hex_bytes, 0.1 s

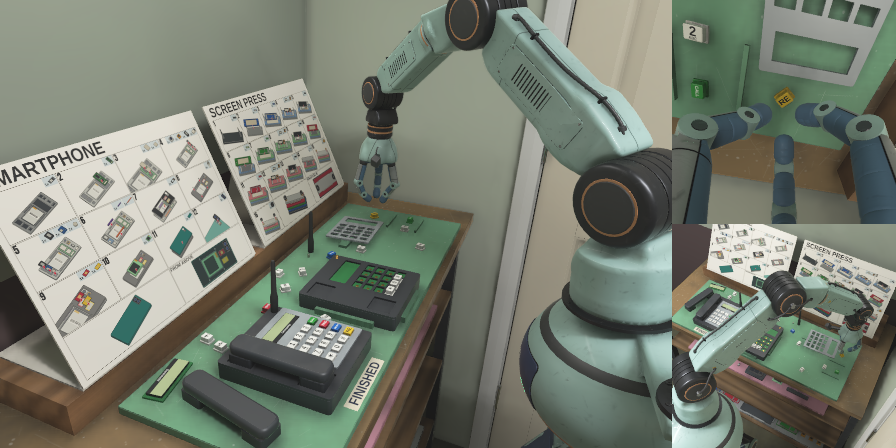R 108 454 1176, -1 100 0, -78 0 63, 23, tips 0 -20 146, 17 10 146, -17 10 146. Base. Camera 526, 1 41 91, 100 -2 0

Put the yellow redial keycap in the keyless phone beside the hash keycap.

7FE80082D800800800D61800800800800800800800800800800800800
